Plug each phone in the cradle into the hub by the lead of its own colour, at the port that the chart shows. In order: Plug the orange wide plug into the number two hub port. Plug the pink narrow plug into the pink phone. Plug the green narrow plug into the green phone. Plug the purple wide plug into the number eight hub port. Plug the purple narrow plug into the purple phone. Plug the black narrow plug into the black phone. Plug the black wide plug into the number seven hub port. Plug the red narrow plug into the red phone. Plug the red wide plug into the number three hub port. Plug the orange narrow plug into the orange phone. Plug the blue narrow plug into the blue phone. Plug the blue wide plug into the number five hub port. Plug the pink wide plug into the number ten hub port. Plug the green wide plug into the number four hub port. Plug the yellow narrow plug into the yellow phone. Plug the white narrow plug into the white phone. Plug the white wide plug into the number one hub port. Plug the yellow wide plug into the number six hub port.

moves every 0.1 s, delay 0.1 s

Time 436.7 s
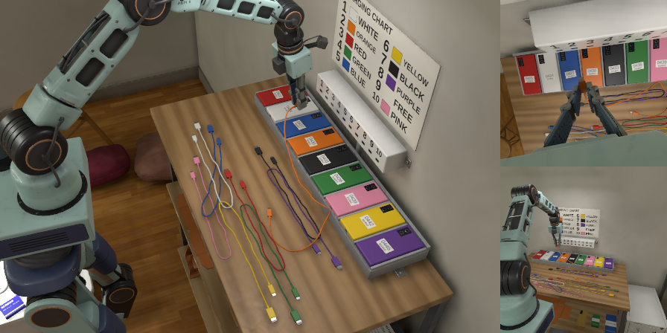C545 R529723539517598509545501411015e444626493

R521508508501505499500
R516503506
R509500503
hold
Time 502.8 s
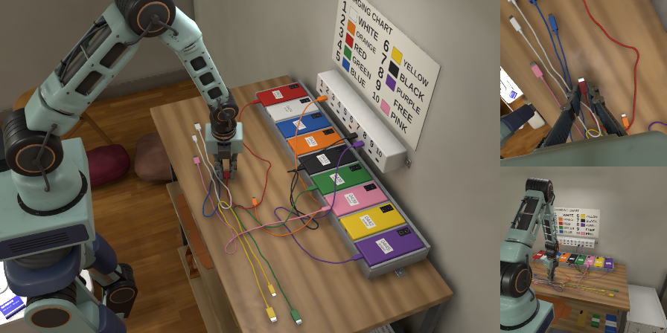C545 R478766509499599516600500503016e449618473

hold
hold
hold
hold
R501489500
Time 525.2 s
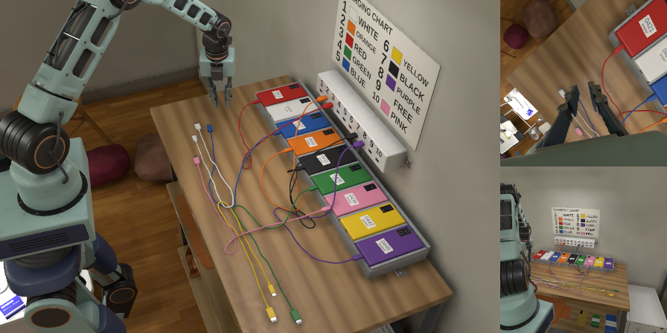C545 R471748568500599513600500500024e429622504

R479514512501492500500
R485512508501496500500
R491508505
hold
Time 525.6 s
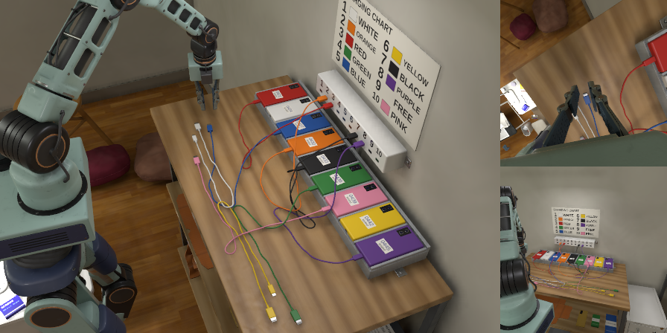C545 R463754572498599514599500511024e427625508

hold
hold
R502507487500498500500
R503514475500496500500
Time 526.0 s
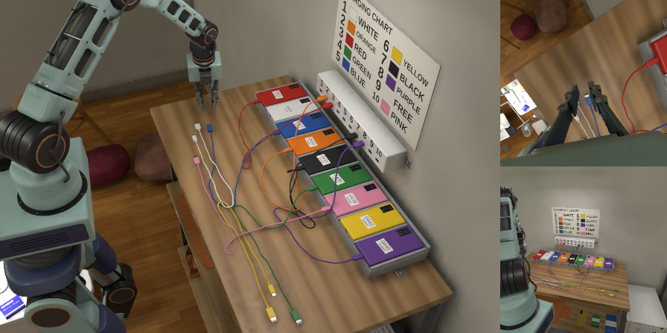C545 R462755572498599515599500511024e427626509

R504516470500495501500
R504516472500496500500
R502517482499497500500
R501516494499499500500
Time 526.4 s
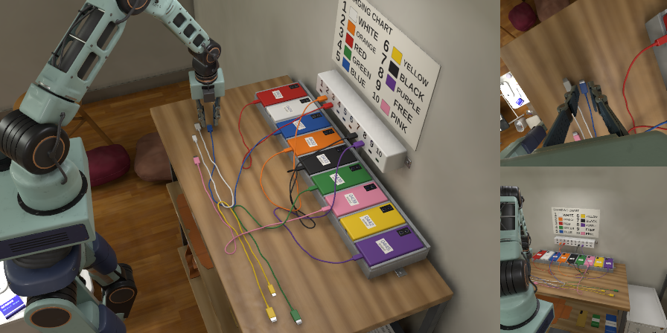C545 R463761561497599514599501517024e432625504

R501510500
hold
hold
hold
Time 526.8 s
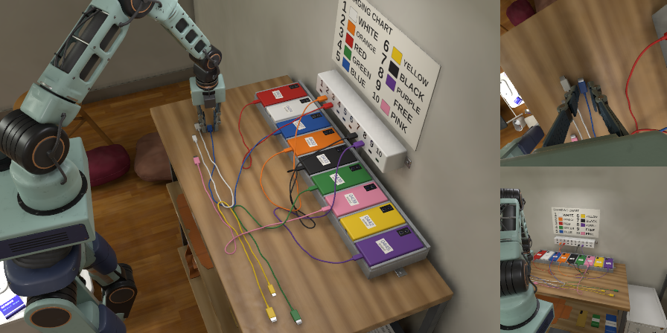C545 R464766559497599514598501518024e434627505

R500500500500500500476
hold
hold
hold
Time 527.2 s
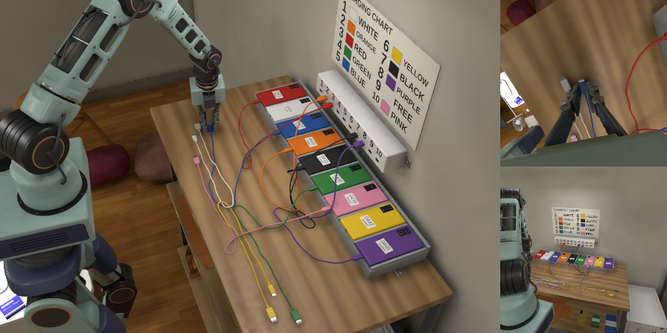C545 R464766559497599514598501518015e434627505

hold
hold
R500489500
R501477499500501500500
R507467495500505500500
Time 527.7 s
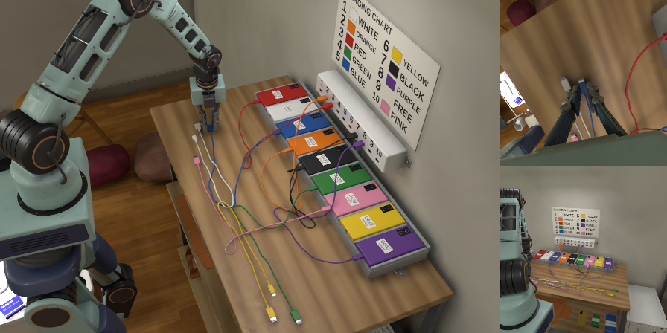C545 R464765559497599514598501518015e433626505

R516462490500510500500
R530463482500515501500
R541467476500519501500
R547473473501522501500
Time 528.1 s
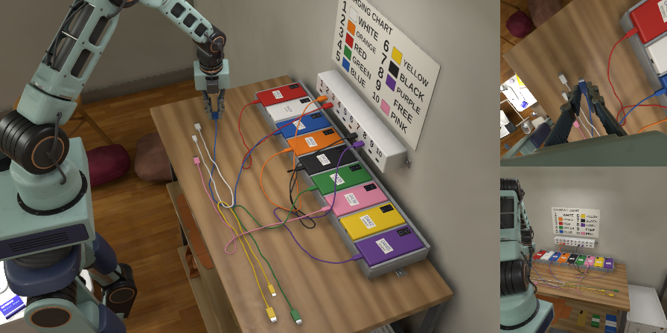C545 R471748555499599514600500504015e430617498

R549474471500524500500
R550476470500526500500e503497492
R550476471500527499500
R549477472500527499500
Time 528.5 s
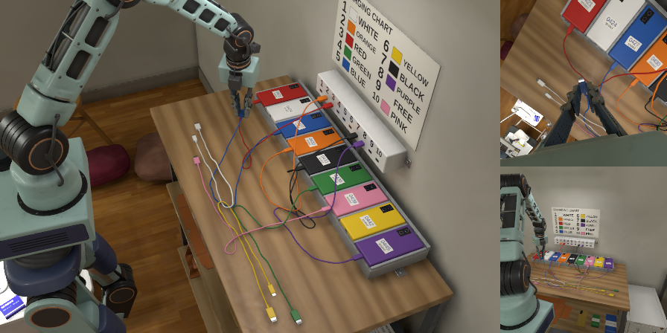C545 R492737543503599515595501468015e433614491

R550476470500528499500
R549476470500527500500
R549476471500526499500
R550477471500525499500
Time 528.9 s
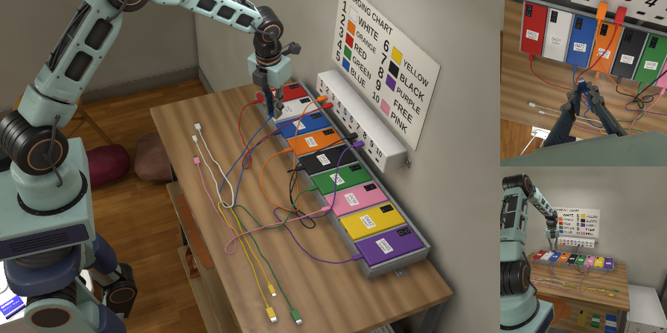C545 R514726530509599512574501432015e437616489

R548480472500522499500
R545493478500519499500
R539508487500515499500
R531517498500510499500
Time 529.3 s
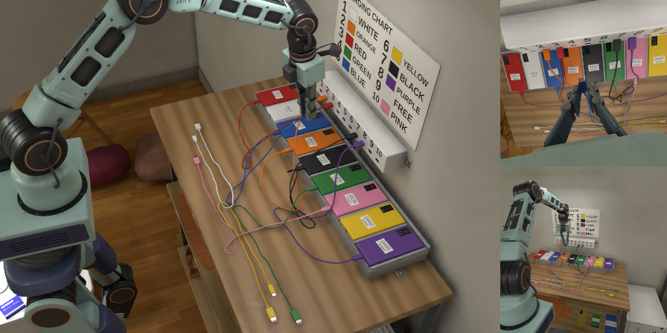C545 R535719518513599508547501412015e446623488

R525519505501507499500
R519513508
R515505506
R508501503500500499500
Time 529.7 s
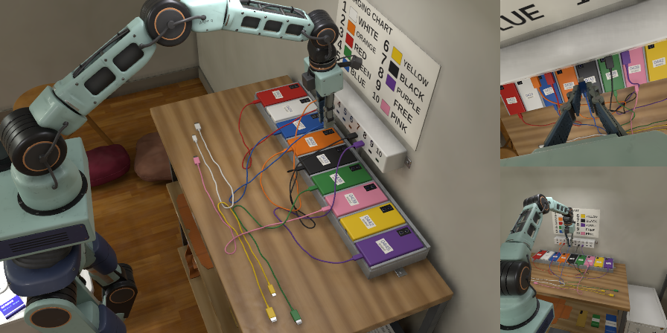C545 R545725519514599507536501407015e455636489

hold
R500500501
hold
hold
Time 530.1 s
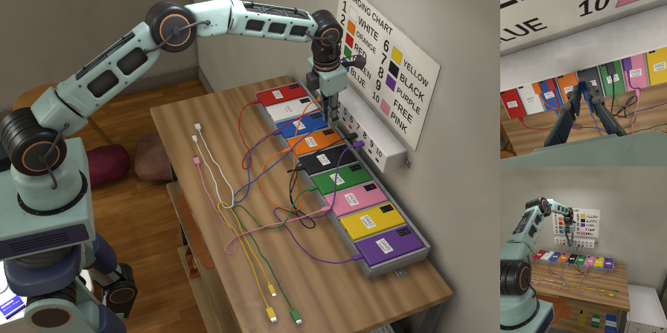C545 R549726520515599507536501407015e456638489

R505500502
R510500504
R510501505
R508501503
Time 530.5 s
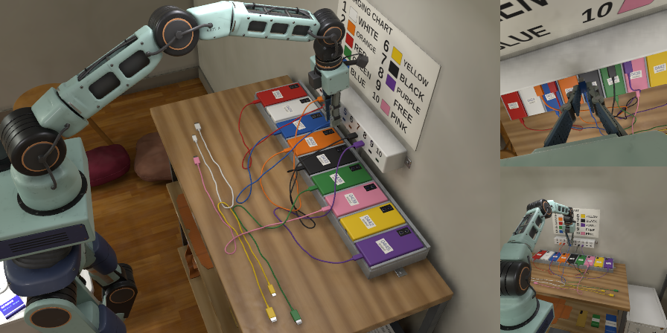C545 R551726521515599507536501407015e458642489

R507499503
R507500503
hold
hold
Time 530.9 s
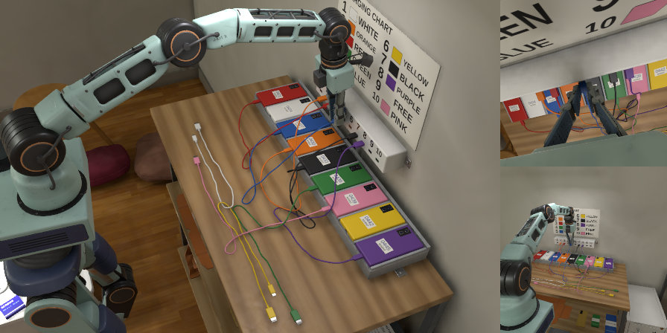C545 R553726522514599506536501407015e461648488

R504500502
hold
hold
R507500503
R510500504
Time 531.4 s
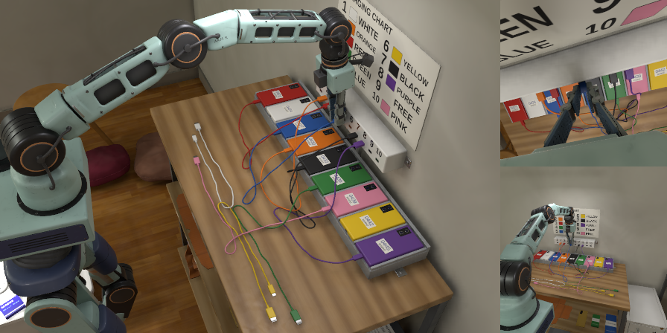C545 R553726522514599506536501407015e461648488

hold
R507500503
R502500501
R498500500
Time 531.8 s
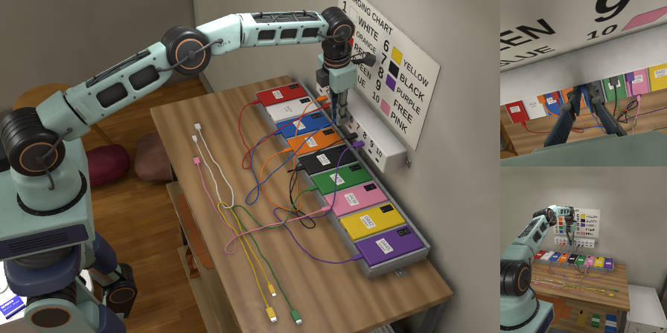C545 R554726522513599506536501407015e463651487

hold
hold
hold
R498499499500499500510
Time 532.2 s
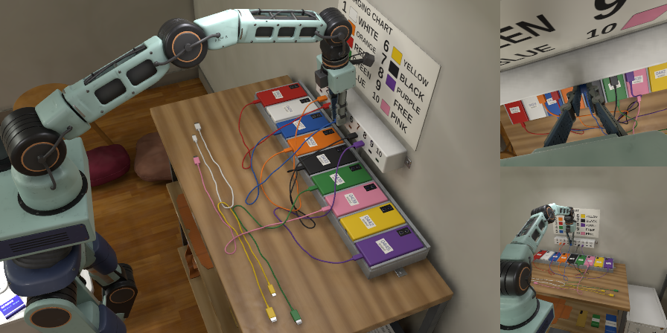C545 R554726522515599507536501407015e461647488

R498499499500499500507
hold
hold
R499495500
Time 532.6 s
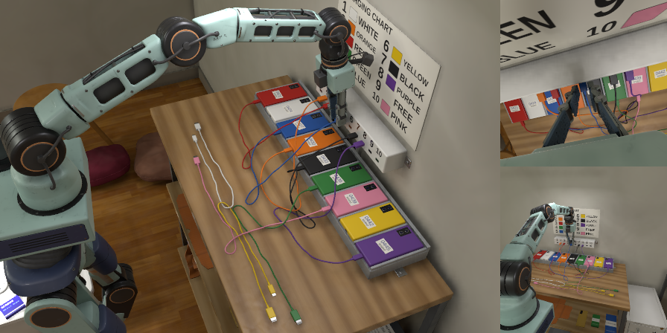C545 R554726522515599507537501407022e461646488

R496483500
R484477501500496500500
R466479503500491500500
R450488506500485500500e461446505
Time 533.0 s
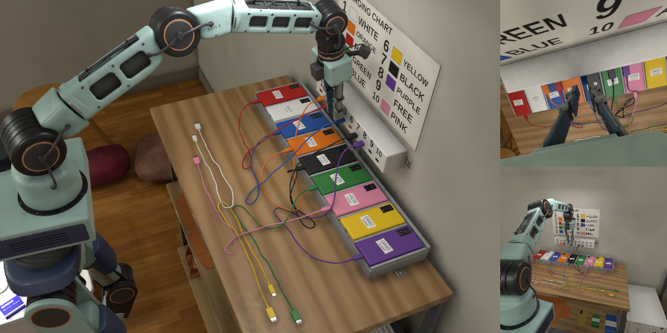C545 R549719522515599508541501409022e458640488

R441501508500480500500
R437514508499476500500
R438521508499473501500
R439526508500471501500
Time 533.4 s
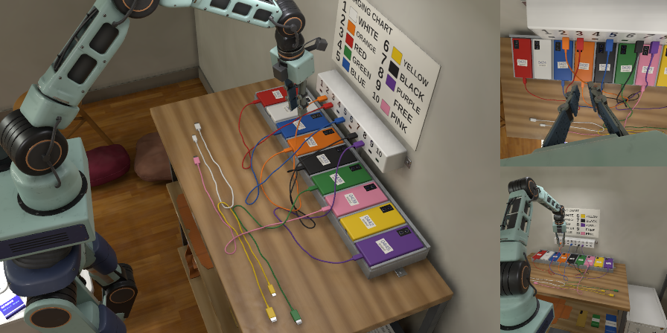C545 R523721526513598512568500426022e440618488

R440528508500470501500
R440529509500469501500
R440529509500469501500
R440529509500470501500
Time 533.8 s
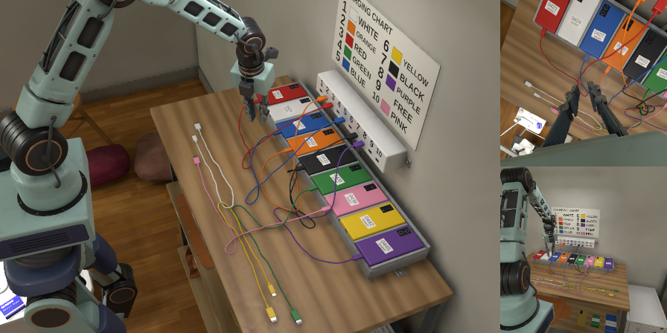C545 R500731529508598517591500459022e433610483

R440528509500471500500
R443527509500474500500
R446526508500478501500e498501506
R452524508501482501500e499503507
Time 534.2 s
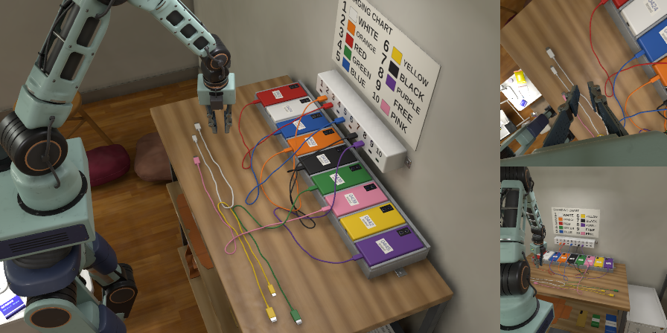C545 R471745533500598519600499505022e431608482

R461519506501488501500
R470515504500492501500
R479512503
R488509502500498501500
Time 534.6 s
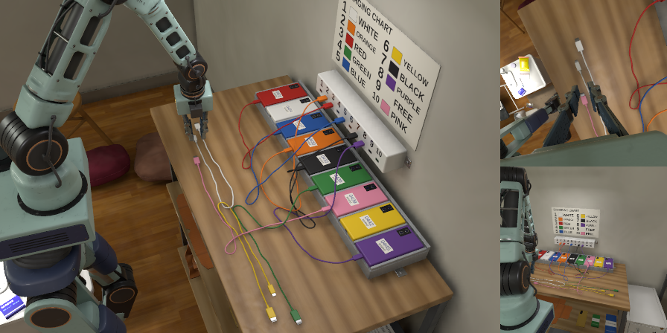C545 R455753536496598519598500522022e430609485

hold
R500501500
hold
hold
R493514491499498500500
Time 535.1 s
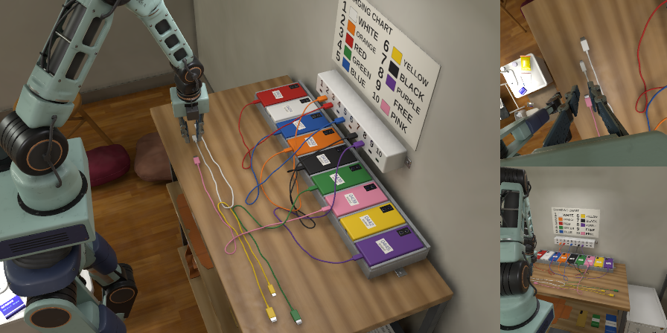C545 R453755536495598519597500523022e431610487

R487527484499496500500
R490528488
R497520496
R503511500
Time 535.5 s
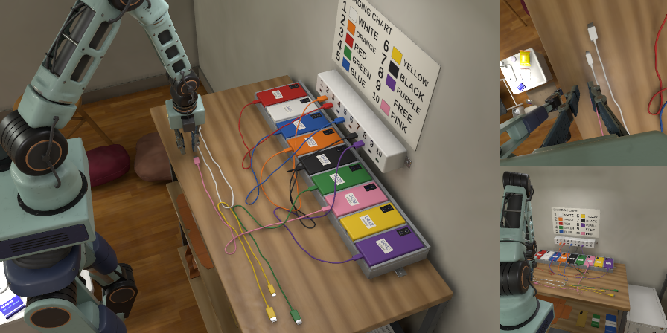C545 R450763532494598518596501527022e435614488

R508503502
R510501502
R509501499500500499503
R509501490
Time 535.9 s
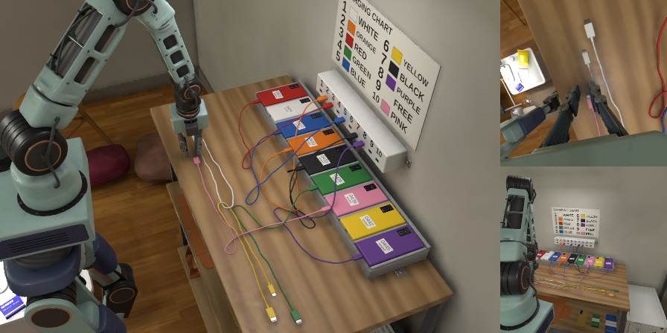C545 R452765532494598518596501527022e438616489

R508501480
R506501478500500500500
R505501482
R503501489
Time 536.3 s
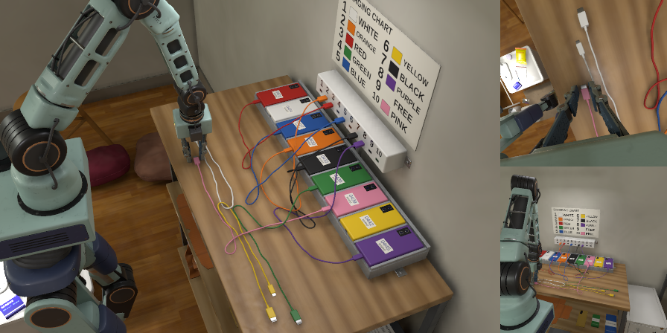C545 R455765526495598518596500527025e440616484

hold
hold
hold
R500501500500500500490
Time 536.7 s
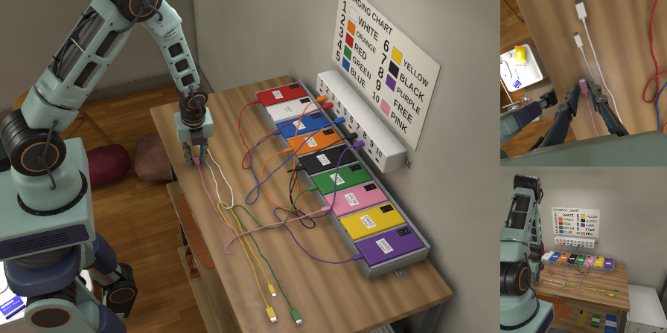C545 R456765523495598518596500527025e441615482

R500501500500500500490
R500501500500500500490
R500500501500500500480
R500500501
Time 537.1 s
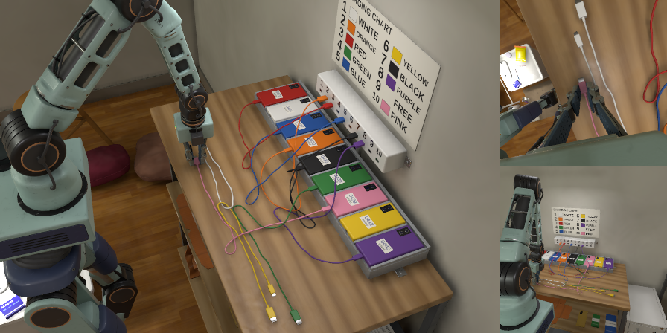C545 R456765523495598518596500527016e442615482

hold
hold
hold
R500488500
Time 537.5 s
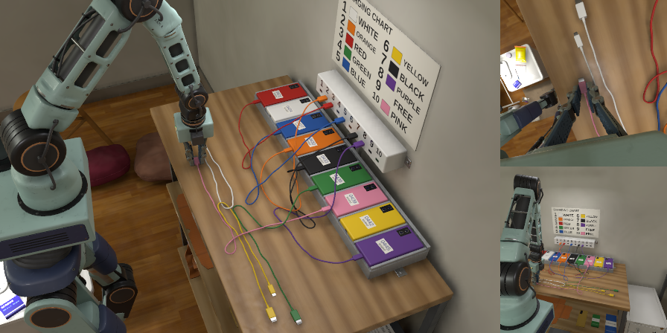C545 R456766523495598518596500527015e442615482

R502475499500501500500
R510465494500505500500
R520462489500509500500
R536465482500513501500e486483482
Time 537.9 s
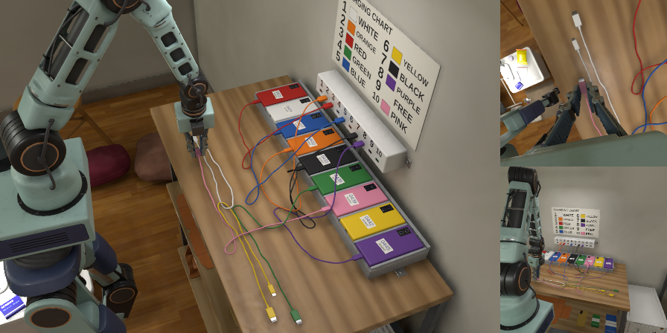C545 R459754522496598519598500522015e436609478

R548471477500517501500
R555476475500520501500
R556479473500523500500
R556481472501524499500
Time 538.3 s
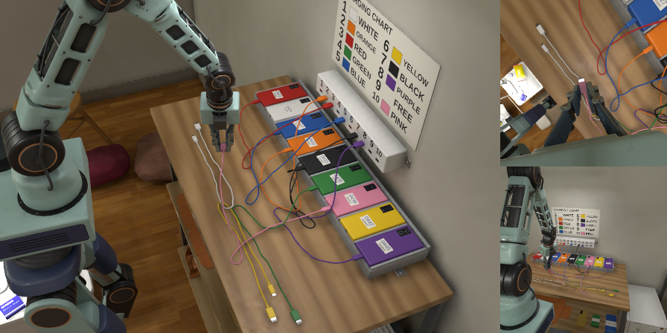C545 R480742512500598519600501495015e433604471

R556481473501525499500
R557480473500526499500
R555481473500526499500
R556480473500526499500
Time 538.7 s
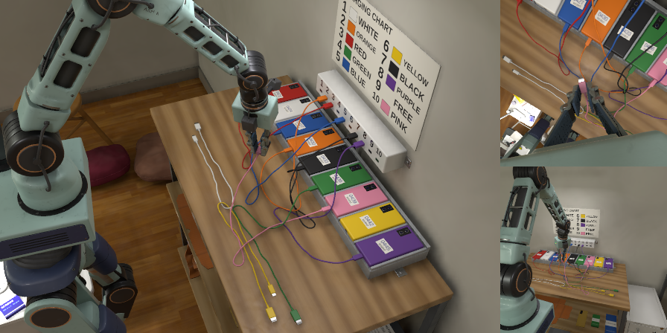C545 R504733500508598519591501457015e436605467

R555480473500525499500
R555480473500525499500
R556480473501524499500
R556480473501522498500
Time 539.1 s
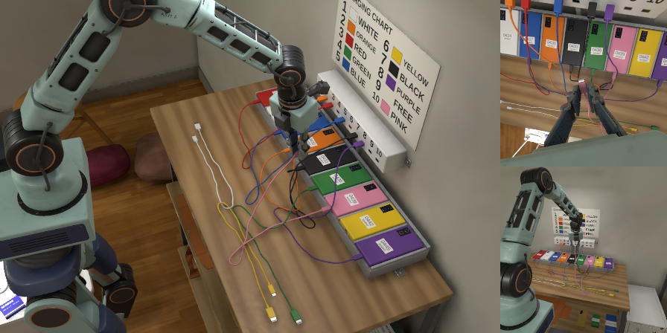C545 R525725490513598515571501430015e442610468

R555482474500521498500
R550493480500518499500
R544505487500514499500
R535516496500510498500
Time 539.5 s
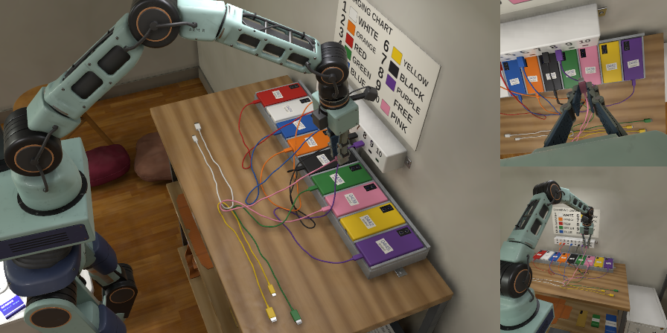C545 R549719479518598511546502411015e454621467

R526520505500507498500
R520514508
R517506508
R510501504
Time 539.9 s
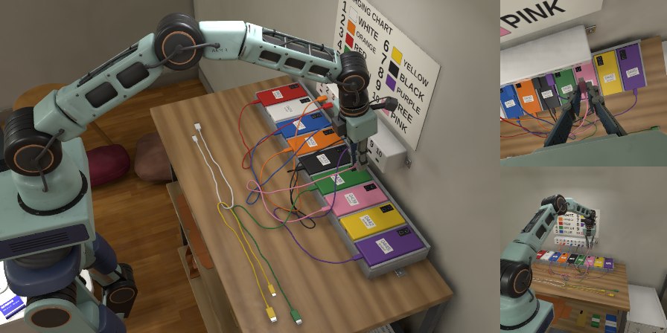C545 R562726480520598509536501407015e463634468

hold
hold
hold
R505501503
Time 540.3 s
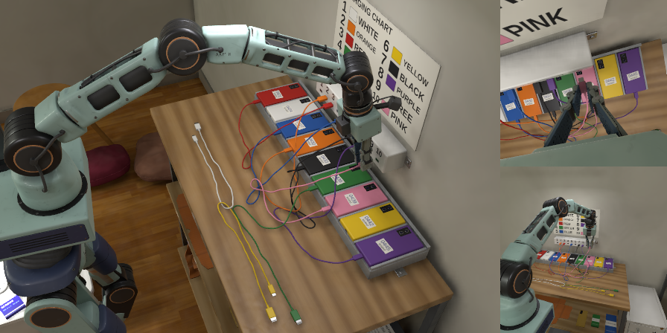C545 R564726480520597509536501407015e464637468

R510501504
R510501504
R508500503500500500500
R507499503
